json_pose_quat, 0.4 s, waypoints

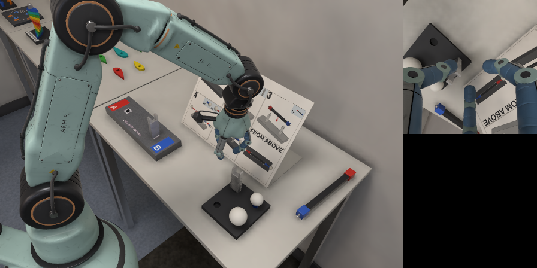R 287 -312 169, 4 11 -99, 97 -26 1, 40, tips 0 -28 147, 24 14 147, -24 14 147. Base. Camera -321 -414 820, 69 20 -70, 28 -96 0
{"arm": {"position": [0.287, -0.312, 0.169], "rotation": [0.032, -0.792, -0.607, -0.052], "gripper": 0.040, "thumb": [0.000, -0.028, 0.147], "index": [0.024, 0.014, 0.147], "middle": [-0.024, 0.014, 0.147]}, "base": [0.000, 0.000, 0.000]}

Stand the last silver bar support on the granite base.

{"arm": {"middle": [-0.025, 0.014, 0.147]}, "base": [0.014, -0.042, 0.032]}
